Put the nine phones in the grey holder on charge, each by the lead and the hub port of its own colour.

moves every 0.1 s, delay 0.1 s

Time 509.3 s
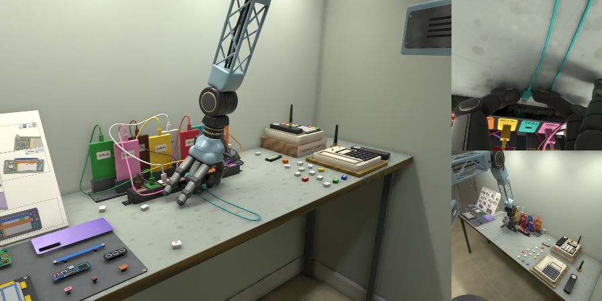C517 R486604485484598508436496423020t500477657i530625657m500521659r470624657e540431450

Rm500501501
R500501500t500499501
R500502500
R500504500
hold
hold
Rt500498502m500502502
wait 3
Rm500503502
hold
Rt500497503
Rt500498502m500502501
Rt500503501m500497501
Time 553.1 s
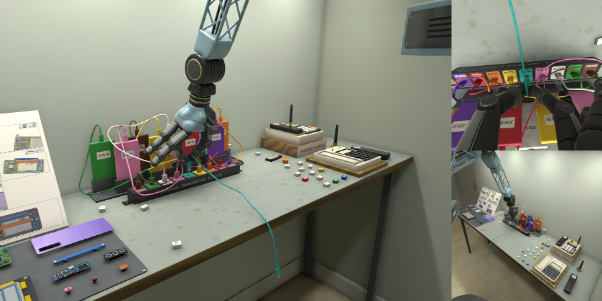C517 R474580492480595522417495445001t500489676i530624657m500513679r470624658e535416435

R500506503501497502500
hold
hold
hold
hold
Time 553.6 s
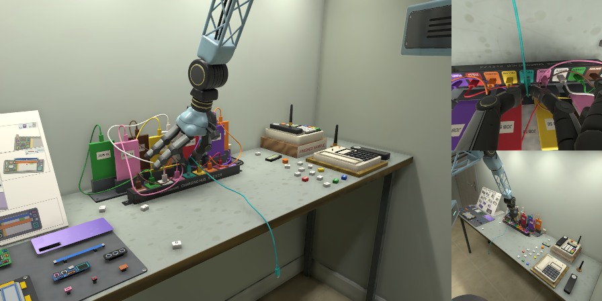C517 R474583493477595522419494442001t500489676i530624657m500513679r470624658e536418438

hold
R500501500501501500500
R500502500
R499502500
R499502501
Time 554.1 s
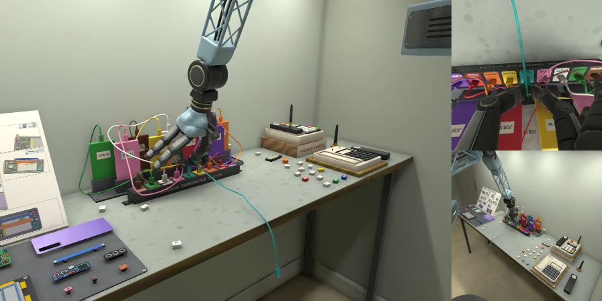C517 R474583493477595523418494443001t500489676i530624657m500513679r470624658e535419437

R500503501
R500504500
R500504500
R501504500
R501504500
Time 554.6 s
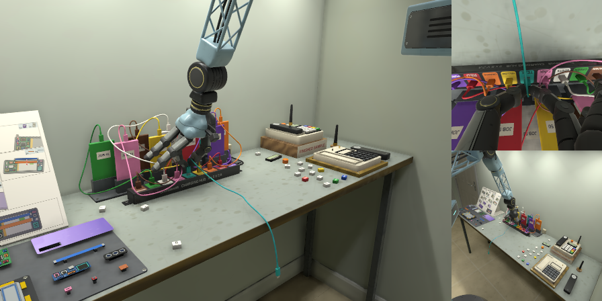C517 R474585494477595523418494443001t500490675i530624657m500514678r470624658e535420437

hold
hold
R501504499500499501500t500500499m500492497r500503497
R502505499
R502506500t500500499m500491497
R501507500500500500500t500501499
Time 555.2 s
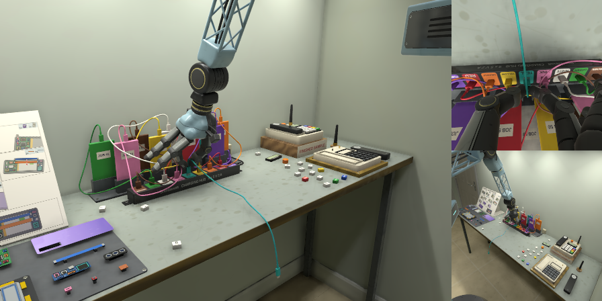C517 R474585493476594523419493442001t500489675i530624657m500513678r470624658e536420438

R501507500t500502499m500492497
R502507501t500503500m500492497
hold
R502506500
hold
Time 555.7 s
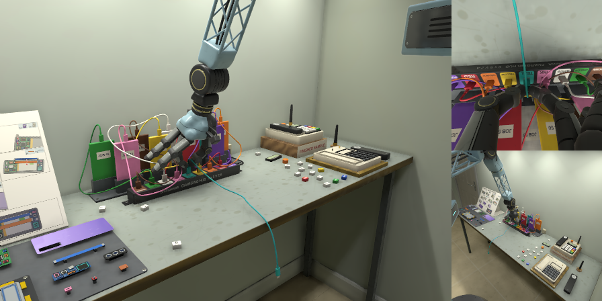C517 R473585494475594523419493442001t500488675i530624657m500513678r470624658e536420439

hold
R501507499501499499500
R501509499
R502510499
R502511500
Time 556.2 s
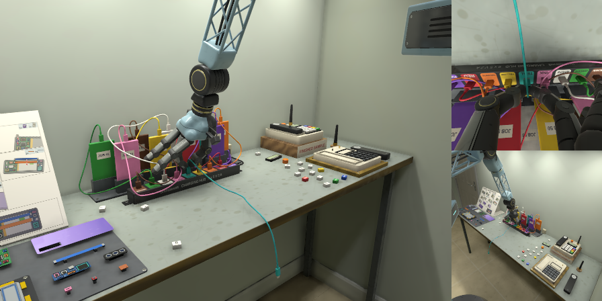C517 R473586493475594524419494441001t500489675i530624657m500513678r470624658e535421438

R502511501
R501508500t500501500m500495499
hold
R501509500500500499500t500502500
Rt500503500m500495500
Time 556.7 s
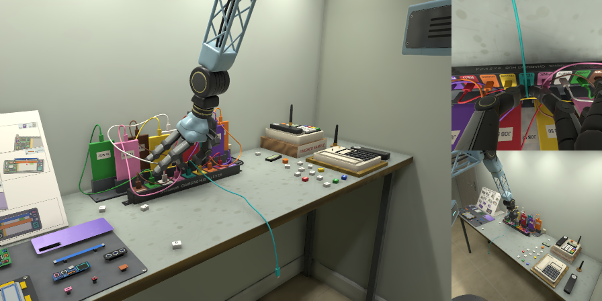C517 R474587493475594524419494441001t500489675i530624657m500513677r470624658e535421438

hold
Rt500504500m500496500
Rm500495500
R501508500
R501504500
R501500500
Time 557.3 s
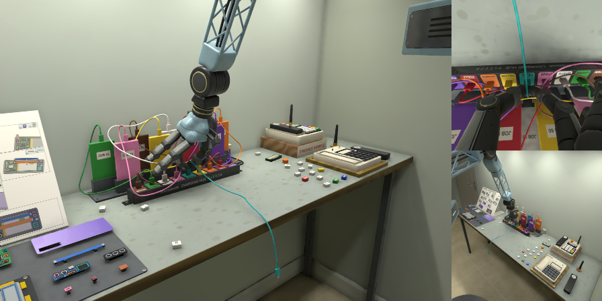C517 R474587493475594524419494441001t500489675i530624657m500514678r470624658e535421438

R500500500t500500499m500494498
Rt500501498m500491497
Rt500501497
R501500501t500503496m500491496
Rt500497497m500504499
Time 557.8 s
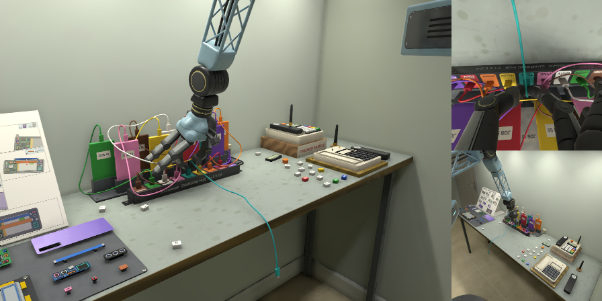C517 R473586493476594524419494441001t500487675i530624657m500512678r470624658e535421437

Rt500495498
Rt500493500
Rt500496502m500506500
Rt500499503m500504501
R500500500m500502501
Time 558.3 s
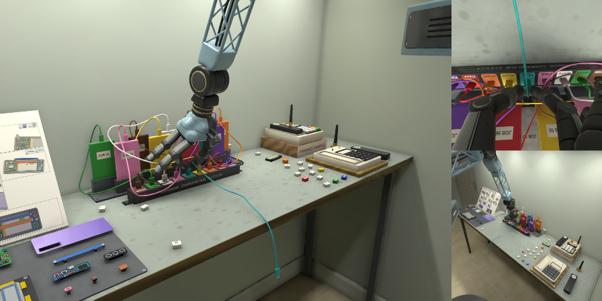C517 R474586493476594524419494441012t500482674i530624657m500517677r470624658e535421438

hold
Rt500501501
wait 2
R501499500
R502495498
R503489497
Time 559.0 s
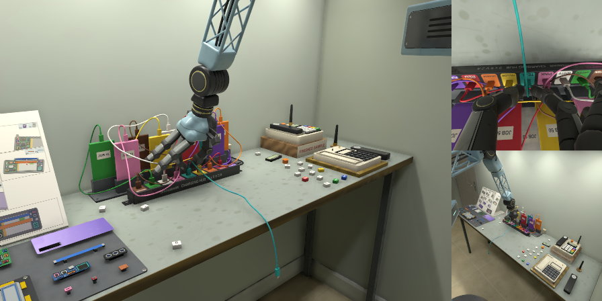C517 R474586493476594524419494441011t500484676i530624657m500518678r470624658e535421437

R504481495
R507477494
R507475494
R506479494
R503487496
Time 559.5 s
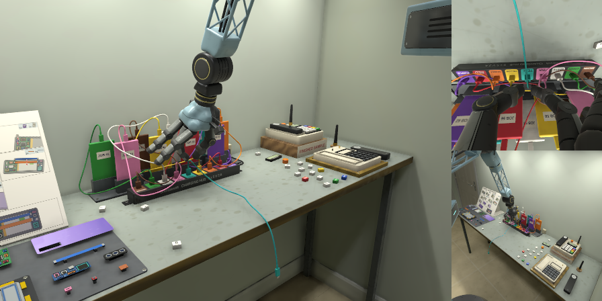C517 R476577491476594524419494441011t500484676i530624657m500518678r470624658e537411435

hold
R501500500
hold
Rt500493499m500504499
Rt500494499
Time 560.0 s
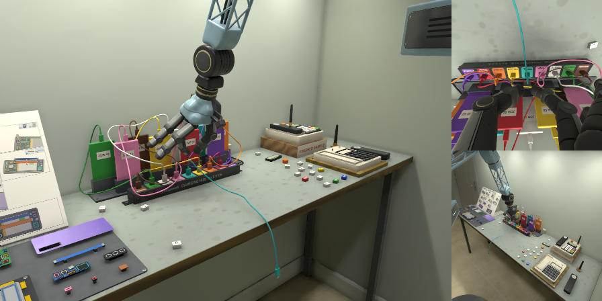C517 R477573490476594524419494441011t500484676i530624657m500518678r470624658e538408434

Rt500493499m500504499
Rt500491500m500506500
Rt500490501m500506501
Rt500491501m500507501
hold
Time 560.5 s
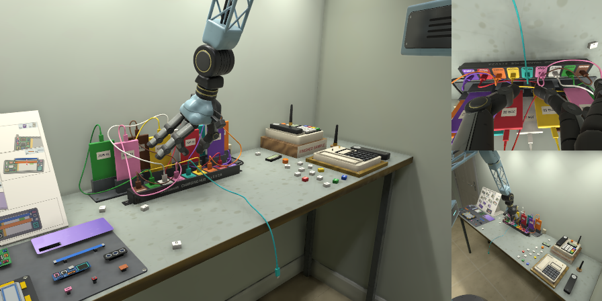C517 R477573490476594524419494441029t500473675i530624657m500525678r470624658e538408434

Rt500497500m500504500r500503497
Rm500502500
hold
hold
R510502489
R521504476
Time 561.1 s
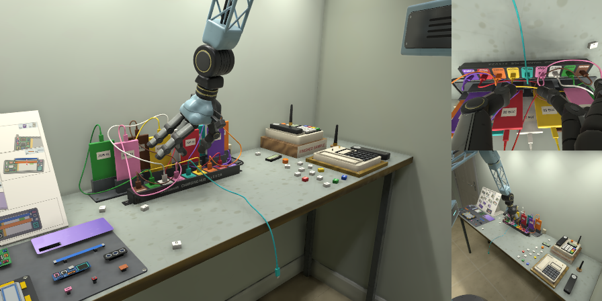C517 R477573490476594524419494441040t500467676i530624657m500530678r470624658e538408434

R532505464
R538505459
R543507454
R544508452
R544509451
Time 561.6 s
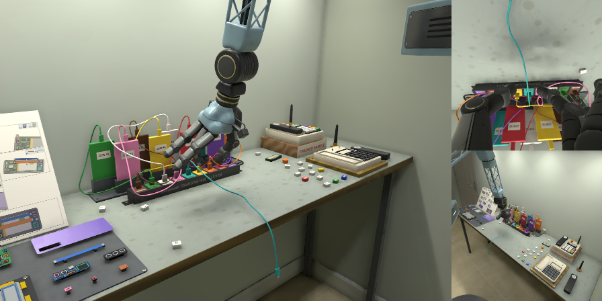C517 R491576475476594524419494441040t500467676i530624657m500530678r470624658e539401429

R544510452e495497487
R543511452e494501488
R544512452e492506489
R544514452501499500500e488512487
R543517453502498500500e483520485
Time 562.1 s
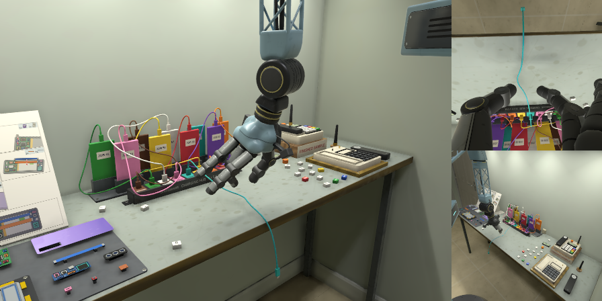C517 R514581449475594524419494441040t500467676i530624657m500530678r470624658e536401422

R542523455502498500500
R538529458502498500500
R530539467502497500500
R522547476503497501500
R514553486503498501500
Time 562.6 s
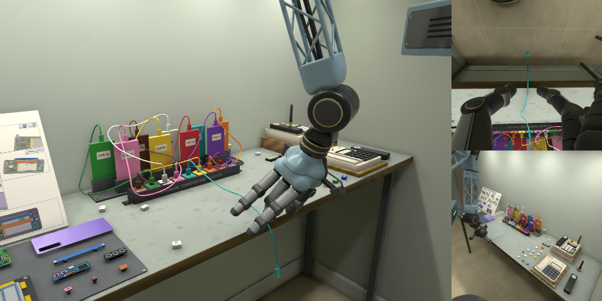C517 R537595425474593527422496438040t500467676i530624657m500530678r470624658e525419415

R508555493502498501500
R501550500501498500500e493556501
R497540505501498500500e497541504
R496524505
R498509502
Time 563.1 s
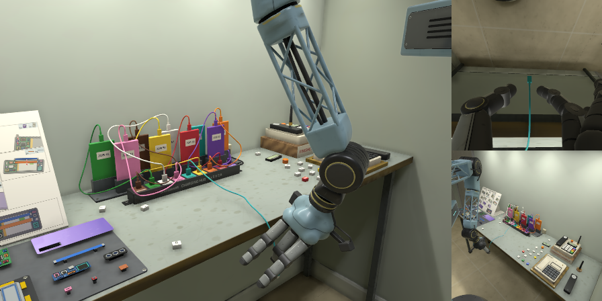C517 R540621422472591529424497435040t500467676i530624657m500530678r470624658e518450413

hold
hold
hold
R497504500497500497500
R493507500493499493500
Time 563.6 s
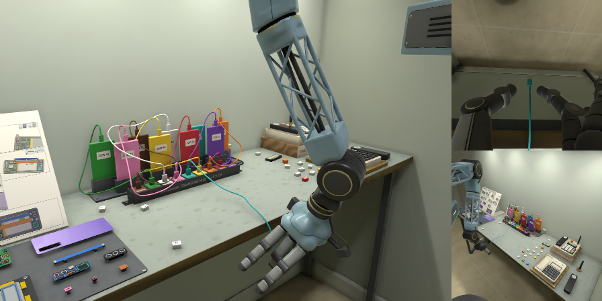C517 R539624422472591529424497435040t500467676i530624657m500530678r470624658e518452413

R490508503490498490500
R490507505489498489500
R490505508492499492500
R491502508495499496500
R495500505
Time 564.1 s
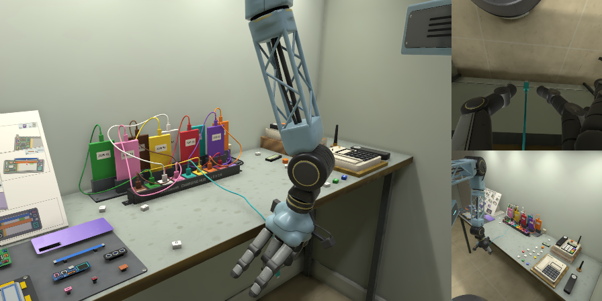C517 R535627424485598516426499433040t500467676i530624657m500530678r470624658e521446420

R499500502499500499500
hold
hold
hold
Rt500506502m500496501
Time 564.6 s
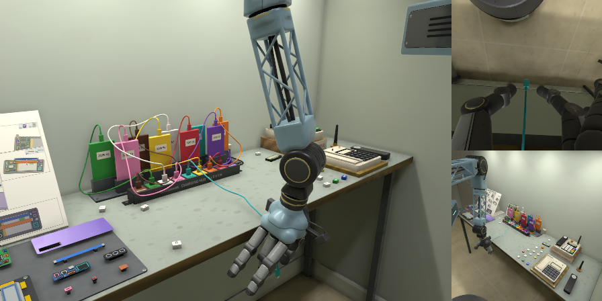C517 R534628425487598513426499433040t500467676i530624657m500530678r470624658e522445422

hold
Rt500507501m500496501
Rt500509500m500495501
Rt500510499m500495500
Rt500510499m500494500
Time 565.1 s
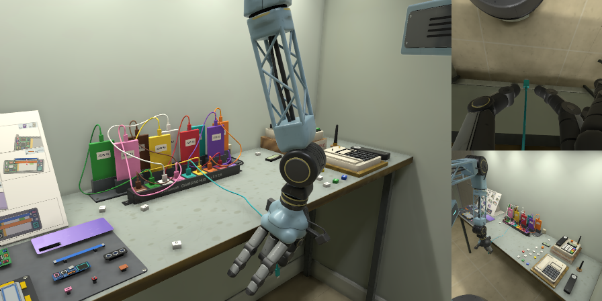C517 R534628425487598513426499433028t500475677i530624657m500526679r470624658e522445422

Rt500510498m500493499
Rt500509498m500493499
Rm500493499
Rm500493498
Rm500493498
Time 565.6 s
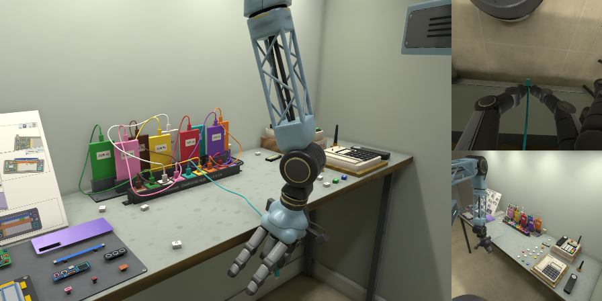C517 R534628425487598513426499433005t500488675i530624657m500516679r470624658e522445422

Rt500503499m500492498
Rm500492498
R501496500t500504499m500492497
R501482499t500505498m500491496
R502464498t500506498
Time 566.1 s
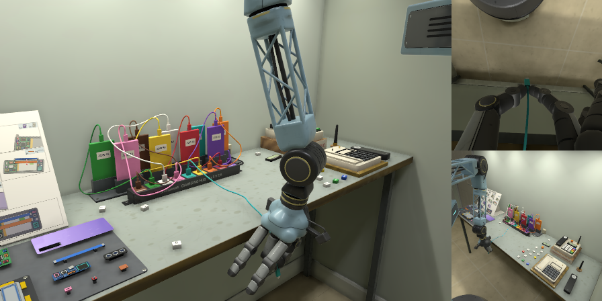C517 R534626425487598513426499433001t500488675i530624657m500512678r470624658e522445422

R502448497
R503440497
R502438498
R501439499
R499441501
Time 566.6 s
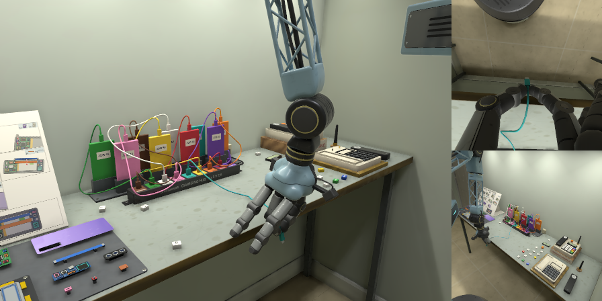C517 R535598424486598513426499433000t500489675i530624657m500513678r470624658e527418419

R497442503e528439492
R495443505e531440490
R494443507500500500500e533442486
R492443508e535444482
R490442511501500501500e538447481
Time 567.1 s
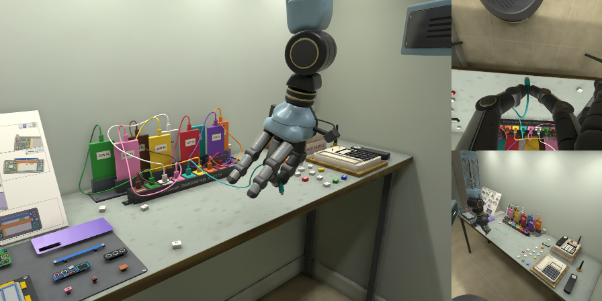C517 R533571426486598513426499433000t500489675i530624657m500513678r470624657e541387414

R488442514e540449479
R484441519501500502500
R480441523502501502500
R475443528502501502500
R472446530502500502500
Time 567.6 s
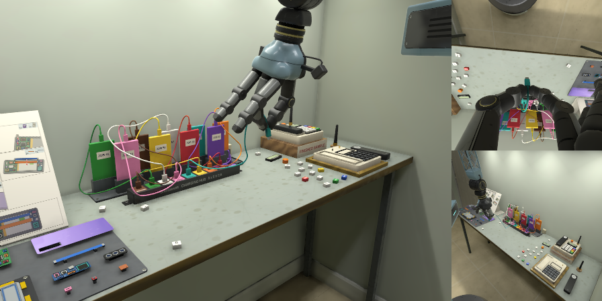C517 R524537436483597516426498433000t500489675i530624657m500513678r470624657e563361404

R468451535502500502500
R465456539502500503500
R460464542503500503500
R457472545503500503500
R455484547503501503500
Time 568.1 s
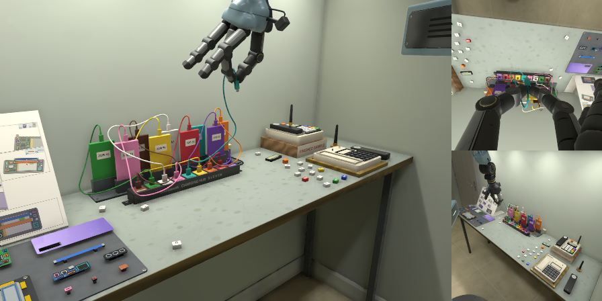C517 R506514455478596519426497433000t500489675i530624657m500513678r470624657e575352402

R453496549502501503500
R455508550502500503500
R457516551503500503500e471532531
R464523554503500503500e473536534
R471527555502500504500e477538538
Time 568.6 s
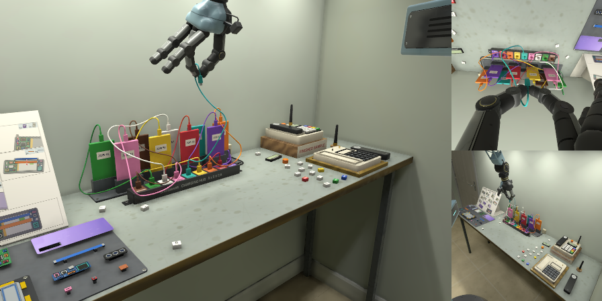C517 R485514479476594522426497433000t500489675i530624657m500513678r470624657e564363414

R480531558502500504500e484539543
R487533559
R494537559
R498539558
R504540553
